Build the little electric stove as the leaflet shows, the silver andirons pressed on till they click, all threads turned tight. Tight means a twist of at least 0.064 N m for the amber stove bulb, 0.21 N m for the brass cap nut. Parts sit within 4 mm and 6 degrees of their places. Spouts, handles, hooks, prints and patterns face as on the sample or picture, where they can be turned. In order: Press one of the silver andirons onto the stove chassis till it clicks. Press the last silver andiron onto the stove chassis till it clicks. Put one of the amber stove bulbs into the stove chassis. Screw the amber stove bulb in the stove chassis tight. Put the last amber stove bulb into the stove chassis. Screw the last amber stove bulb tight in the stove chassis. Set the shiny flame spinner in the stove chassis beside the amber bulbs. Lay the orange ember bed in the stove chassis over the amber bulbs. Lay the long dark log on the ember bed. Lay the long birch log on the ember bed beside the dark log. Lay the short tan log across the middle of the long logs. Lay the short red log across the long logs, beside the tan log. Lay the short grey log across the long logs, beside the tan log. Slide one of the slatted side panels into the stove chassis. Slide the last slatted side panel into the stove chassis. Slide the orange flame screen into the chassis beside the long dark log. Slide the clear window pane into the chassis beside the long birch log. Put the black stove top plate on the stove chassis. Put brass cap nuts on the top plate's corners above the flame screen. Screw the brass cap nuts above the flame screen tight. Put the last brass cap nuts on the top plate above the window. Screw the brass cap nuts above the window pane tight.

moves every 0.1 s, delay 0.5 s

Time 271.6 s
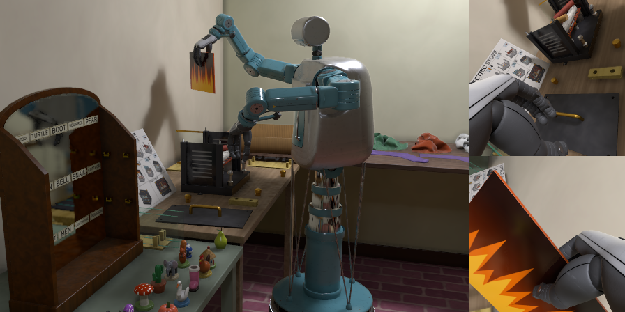C513 R461534870489599510412495453000t515540624i524554626m504553626e524537915 L504601684500600500558500418034t515478624i524429625m506429625e585548667

R495534458499521501500e486491469
R496539464500521501500e489490471
R498542472500520500500e491491473
R499543479499517500500e492499477
R500536486499513501500e495499484
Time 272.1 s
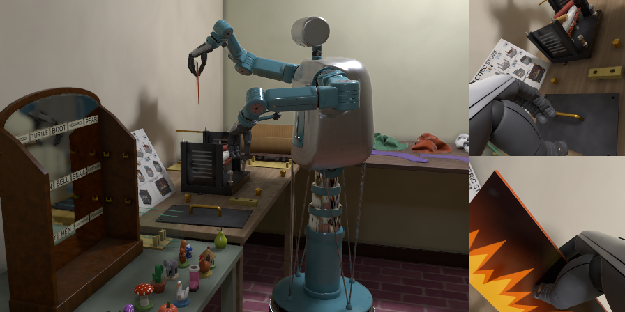C513 R457544844493599513401494490000t515540624i524553626m504553626e513535899 L504601684500600500558500418034t515478624i524429625m506429625e586548667

R501526493500507501500e497501491
R501516497500503500500e498502495
R500511499
R500506500
hold
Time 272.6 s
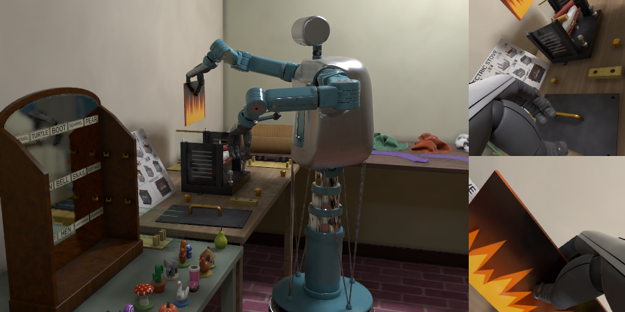C513 R456565828497599515403493524000t515540624i524554626m504553626e507532884 L504601684500600500558500418034t515478624i524429625m506429625e585547667

hold
hold
R500501500499499500500
R500504501499498500500
R501505502499497500500
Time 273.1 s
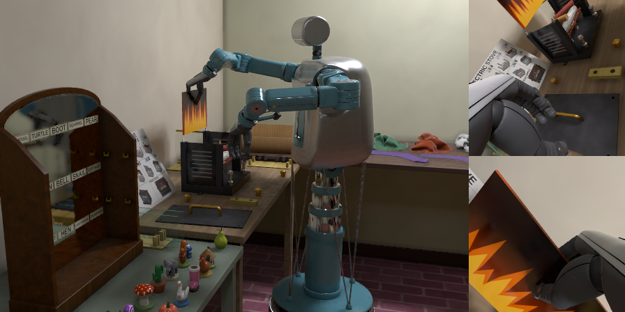C513 R456573827497599515404493528000t515540624i524553626m504553626e506533882 L504601684500600500558500418034t515478624i524429625m506429625e585547667

R501504501499497501500
R500503500
R500503500t501523490i497489495m501489494
R500502500
R500502500
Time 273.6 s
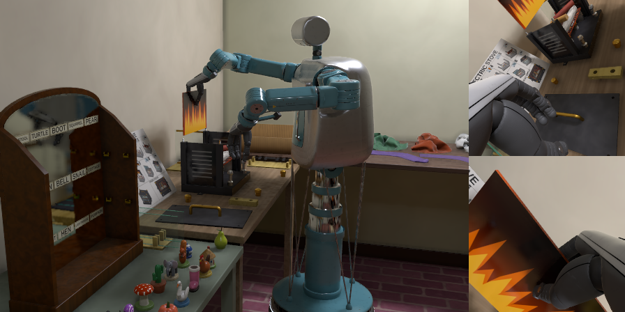C513 R456574827497599514404493526000t515540624i524553626m504553626e506533883 L504601684500600500558500418034t515478624i524429625m506429625e586547667

R500502500
R500502500
R500501500
hold
hold
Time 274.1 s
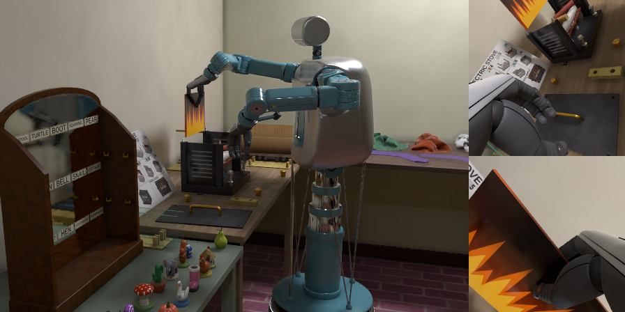C513 R456576828496599514403493524000t515540624i524553625m506553626e506535884 L504601684500600500558500418034t515478624i524429625m506429625e586547667

R501499500500501500500
R501499501500503499500
R500499501501504499500
R500499500501503500500
R500499500501502500500
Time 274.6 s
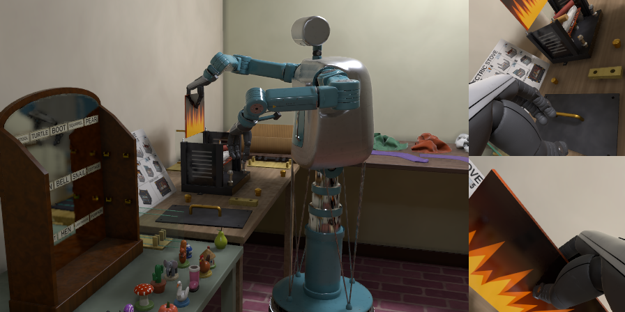C513 R456577828496599514403493524000t515540624i524553625m507553626e506535884 L504601684500600500558500418034t515478624i524429625m506429625e585547667

hold
R500499500
hold
hold
hold
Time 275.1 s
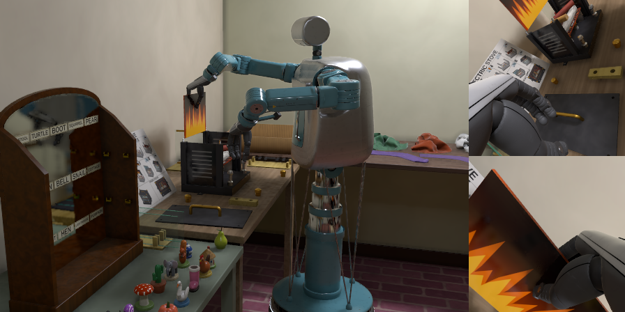C513 R456577828497599515404493529000t515540624i524553625m507553626e506535883 L504601684500600500558500418034t515478624i524429625m506429625e585547667

hold
R500500500
hold
R499500500
R499500500
